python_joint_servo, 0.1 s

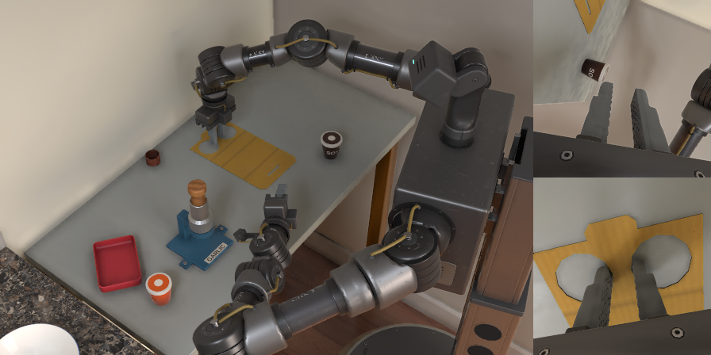R joints 97 5 -130 43 -66 33 -30, 686 -216 12, 0 0 -100, -31 -95 0, 22. L joints 77 46 -112 132 12 -9 -19, 413 16 119, 21 -96 -17, 16 -14 98, 20. Torso joints 692. Camera -8 1183 1465, 25 -64 -72, -94 -35 -2
right.servo_j([1.699, 0.088, -2.275, 0.748, -1.155, 0.584, -0.519])
right.gripper.move(0.022)
left.servo_j([1.339, 0.803, -1.954, 2.300, 0.213, -0.162, -0.340])
left.gripper.move(0.020)
torso.move(0.692)

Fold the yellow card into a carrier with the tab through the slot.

right.servo_j([1.708, 0.090, -2.272, 0.755, -1.160, 0.584, -0.518])
right.gripper.move(0.021)
